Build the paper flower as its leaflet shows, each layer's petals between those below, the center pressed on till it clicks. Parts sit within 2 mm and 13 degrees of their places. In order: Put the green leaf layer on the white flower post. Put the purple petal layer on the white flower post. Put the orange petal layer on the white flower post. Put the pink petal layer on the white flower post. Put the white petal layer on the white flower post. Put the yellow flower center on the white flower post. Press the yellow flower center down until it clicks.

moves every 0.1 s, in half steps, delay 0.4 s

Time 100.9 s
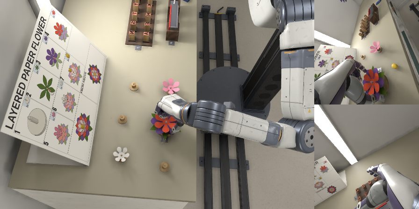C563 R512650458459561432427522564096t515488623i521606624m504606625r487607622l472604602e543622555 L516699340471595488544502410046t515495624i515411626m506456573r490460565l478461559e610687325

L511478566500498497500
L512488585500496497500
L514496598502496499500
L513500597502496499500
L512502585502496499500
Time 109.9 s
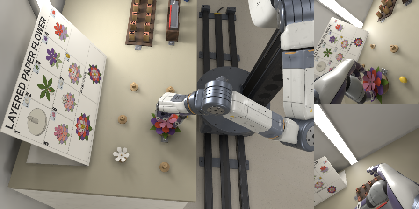C563 R512650458459561432427522564096t515488623i521606624m504606625r487607622l472604602e543622555 L516699341482596477582502444030t515484624i515423626m506456573r490460565l479461558e614690327

Lt500501500i500499500
L500496500t501503500i500497500
L500496500t501505500i500495500
L500496500i500495500
L500494500m500500501r500500501l500500501
L500490500
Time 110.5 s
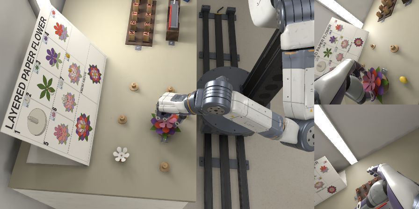C563 R512650458459561432427522564096t515488623i521606624m504606625r487607622l472604602e543622555 L516698341482596477582502444031t515485624i515422626m506456573r490460565l479461558e614690327

L500486500t499500500m500500501
L496482498
L483478487
L467476474
L449482460497502502500
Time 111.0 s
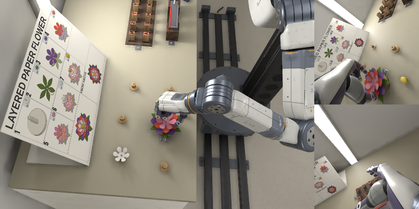C563 R512650458459561432427522564096t515488623i521606624m504606625r487607622l472604602e543622555 L516696341482596478582502443038t516490624i515416626m506457574r490460566l479461559e614689326

L435492451495502503500
L425498443495502506500
L420500439495500506500
L421500441495500506500
L426500445495502506500
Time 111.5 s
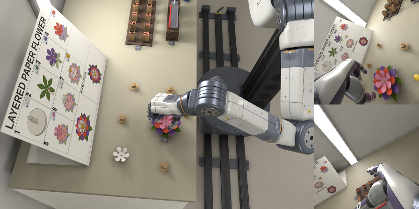C563 R512650458459561432427522564096t515488623i521606624m504606625r487607622l472604602e543622555 L509692335481595476582502443038t515489624i515416626m506457574r490460566l479461559e608684323

L436502452495502506500
L445508458495502506500
L459514470
L470520479
L485520489498500501500
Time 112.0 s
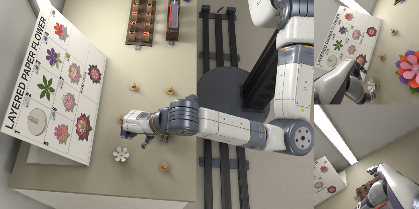C563 R512650458459561432427522564096t515488623i521606624m504606625r487607622l472604602e543622555 L490692320477594473581503442038t515489624i515416626m506457574r490460566l479461559e597674318

L494518495
L500510500
hold
hold
L500500500
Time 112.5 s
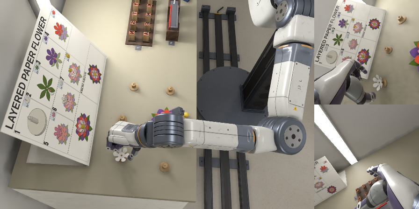C563 R512650458459561432427522564096t515488623i521606624m504606625r487607622l472604602e543622555 L482695314475592471581503441038t515489624i515416626m506457574r490460566l479461559e590672318

hold
L500504500t500495500i500504500
L500512500
L500522500i500504500
L500530500t500496500i500505500
L500532500t501491499i501510499m500500499
L500530500501498502500t500498500i500503500m500500501
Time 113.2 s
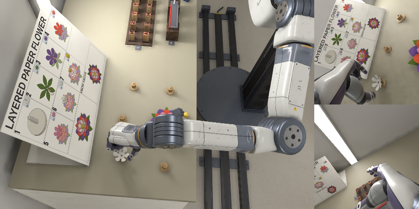C563 R512650458459561432427522564096t515488623i521606624m504606625r487607622l472604602e543622555 L482697314475592471581503441034t515487624i515418626m506457574r490460566l479461559e590673318

L500524500m500500501
L500516500
L500508500
L500504500
hold
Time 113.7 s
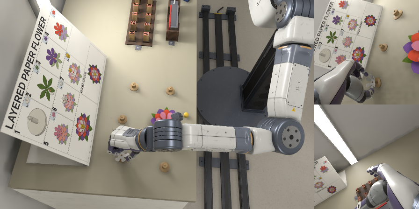C563 R512650458459561432427522564096t515488623i521606624m504606625r487607622l472604602e543622555 L482704314475592471581504442024t515480624i516426625m506457574r490460566l479461559e591676319

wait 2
Lt500498500i500502500m500500499
hold
Li500503500
Lt500499500
Lt500499500i500502500
Lt500498500i500502500
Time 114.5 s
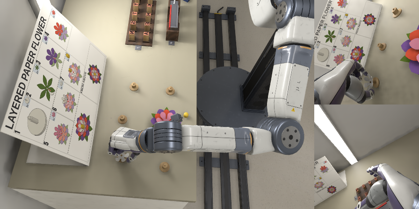C563 R512650458459561432427522564096t515488623i521606624m504606625r487607622l472604602e543622555 L482705314475592471581504442026t515482624i515425626m506457574r490460566l479461559e591677320

Lm500500499r500500499l500500499
Li500503500
Li500503499
Lt500498500
hold
Li500501500
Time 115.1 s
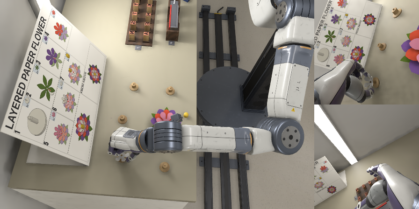C563 R512650458459561432427522564096t515488623i521606624m504606625r487607622l472604602e543622555 L482705314475592471581504442022t515480624i515428626m506457573r490460565l479461559e591677320

L500498500
L500496500
L500494500
L500494500
L500494500
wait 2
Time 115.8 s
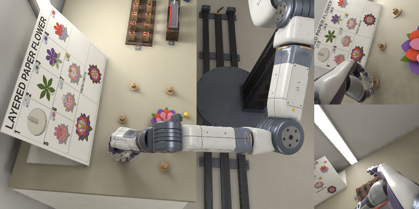C563 R512650458459561432427522564096t515488623i521606624m504606625r487607622l472604602e543622555 L482705314475592471581504442022t515480625i515428626m506457573r490460565l479461558e591677320

hold
L500496500
L500488500
L500476500
L501468502
L510456507500504500500
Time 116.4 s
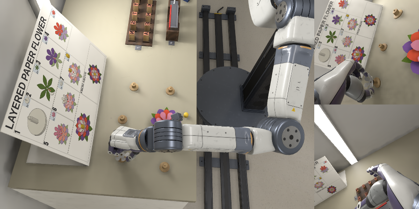C563 R512650458459561432427522564096t515488623i521606624m504606625r487607622l472604602e543622555 L482704314475592471581504442022t515480625i515428626m506457573r490460565l479461558e591676319

L524452517500510500500
L547460535500520500500
L568476550499530498500
L582490559500536500500
L586496562500538500500
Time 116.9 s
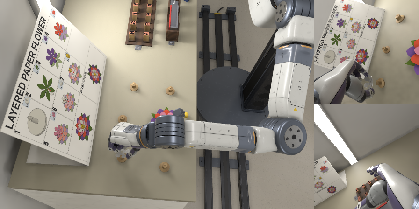C563 R512650458459561432427522564096t515488623i521606624m504606625r487607622l472604602e543622555 L483696315474592471580504441022t515480625i515428626m506457573r490460565l479461558e591674318

L581502558500534500500
L573502554500532497500
L564504548500528497500
L555504539502524499500
L545508532502516499500
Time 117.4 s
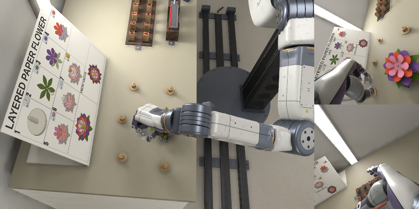C563 R512650458459561432427522564096t515488623i521606624m504606625r487607622l472604602e543622555 L500692328467592478562504422022t515480625i515428626m506457573r490460565l479461558e602678319

L533512526502510499500
L519516516
L507516507
L503510500499502498500
hold
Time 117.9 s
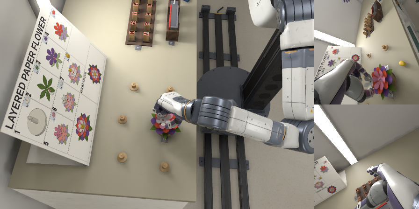C563 R512650458459561432427522564096t515488623i521606624m504606625r487607622l472604602e543622555 L514693339463592485546504411022t515480625i515428626m506457573r490460565l479461558e611685323

hold
hold
L500504500
L500508500
L500512500
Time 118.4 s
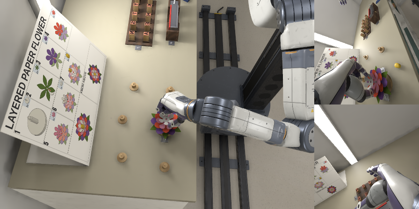C563 R512650458459561432427522564096t515488623i521606624m504606625r487607622l472604602e543622555 L516695340464592486544503410022t515480625i515428626m506457573r490460565l479461558e613687325

L501510502
L501508502
hold
L500504500
hold
hold
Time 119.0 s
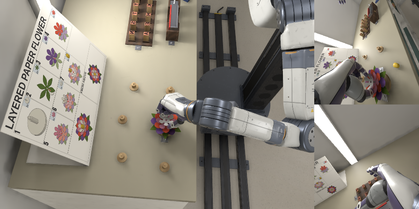C563 R512650458459561432427522564096t515488623i521606624m504606625r487607622l472604602e543622555 L516697341464592486544503410022t515480625i515428626m506457573r490460565l479461558e613688325

hold
Lt500499500i500501500
L500498500t499500500i500501500
Lt500502500i500498500
L500496500t500505500i500495500
L500496500t501506500i500493500
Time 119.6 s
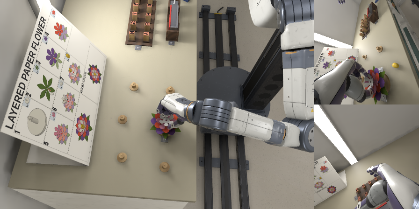C563 R512650458459561432427522564096t515488623i521606624m504606625r487607622l472604602e543622555 L516698341464592486544503410022t515480625i515428626m506457573r490460565l479461558e614688326

L500496500t501504500i500496500m500500501r500500501l500500501
L500494500t500501500
L500492500m500500501
L500486500m500500501
L504484502
